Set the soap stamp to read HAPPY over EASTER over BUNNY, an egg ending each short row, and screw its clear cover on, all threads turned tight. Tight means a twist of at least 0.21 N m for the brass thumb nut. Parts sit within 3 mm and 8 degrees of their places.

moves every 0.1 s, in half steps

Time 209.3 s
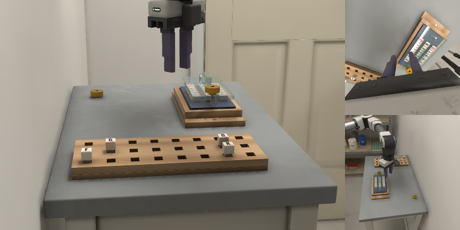C517 R496553502501600500559500580034e536497421

R389502574500412502500
R389502574500410502500
R389506574500410502500
R389516574500414502500
R395532570500420502500
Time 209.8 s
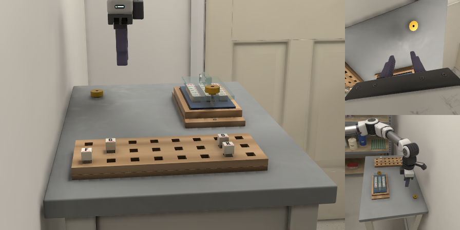C517 R468554521501600500486500599042e524497450

R418552555500434502500
R443566536500448502500
R469566517500466502500
R488552506500480502500
R496528500
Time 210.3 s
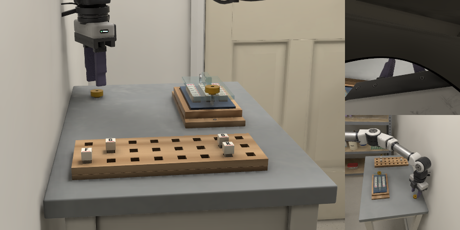C517 R455567529501600500448500586042e521505468

hold
R500502500
hold
hold
R500500500
R500506502
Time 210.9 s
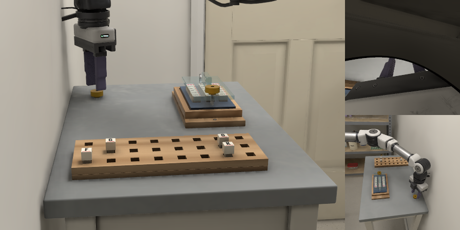C517 R455569529500600500448500585042e521506468

R502518506
R502528506
R502526504
R500516502500500500460
R500506500500500500460
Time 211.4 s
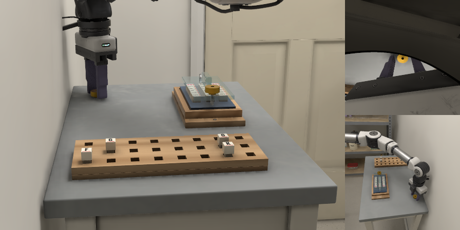C517 R455574530500600500448500585042e521508469

R500502500500500500460
R500500500500500500461
hold
hold
R500484500
R500456500
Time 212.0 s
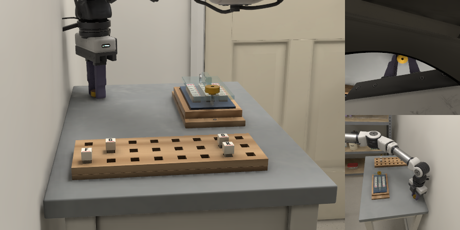C517 R455573530500600500448500585027e521508469

R514424499
R540404494
R566414489500486500500
R581446487500462500500
R578478489500436498500
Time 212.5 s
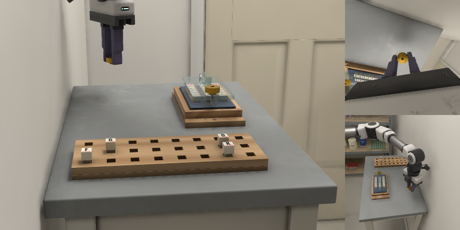C517 R466554529499600500438499579027e522497457

R562492490500414498500
R550498492500402498500e507494466
R542500494502398498500
R538502495502396500500
R536500495500396500500
